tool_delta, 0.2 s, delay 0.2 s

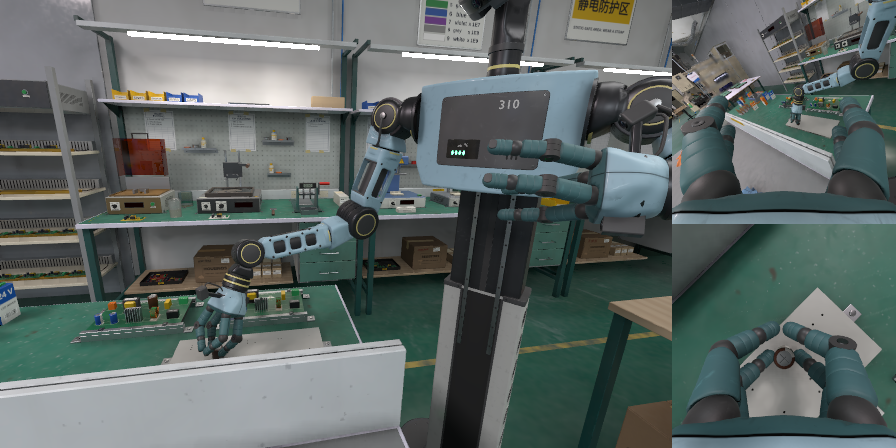R -266 443 597, -29 85 -43, -83 0 56, 2, tips 19 -12 128, 19 7 127, -19 18 130, -19 -18 130. L 205 48 377, -82 7 57, 54 43 72, 112, tips 19 66 131, 19 -66 131, -19 -66 131, -19 66 131. Base. Camera 500, 0 25 97, 100 -2 0

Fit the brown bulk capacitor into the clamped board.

R509505464496500507499t500500500i500500500m500488496r500512496 L500500500500500500500 B500500500
